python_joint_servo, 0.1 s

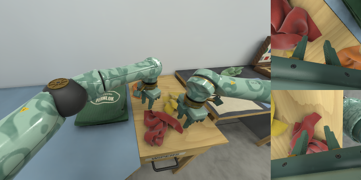R joints 98 63 -90 128 -128 108 118, 404 -261 904, -1 -1 -100, -100 -3 1, 38. L joints 101 -16 -94 50 125 -105 39, 526 -125 905, 0 0 -100, 87 49 0, 38. Torso joints 254. Base. Head -9 40. Camera 186 -13 1298, 76 -12 -64, -15 -99 0
right.servo_j([1.706, 1.107, -1.571, 2.239, -2.231, 1.888, 2.067])
right.gripper.move(0.038)
left.servo_j([1.762, -0.282, -1.639, 0.875, 2.183, -1.828, 0.672])
left.gripper.move(0.038)
torso.move(0.254)
base.move(0.000, 0.000, 0.000)
head.move(-0.151, 0.698)

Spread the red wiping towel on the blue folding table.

right.servo_j([1.706, 1.106, -1.576, 2.236, -2.231, 1.882, 2.037])
right.gripper.move(0.032)
left.servo_j([1.751, -0.284, -1.637, 0.858, 2.172, -1.816, 0.661])
left.gripper.move(0.030)
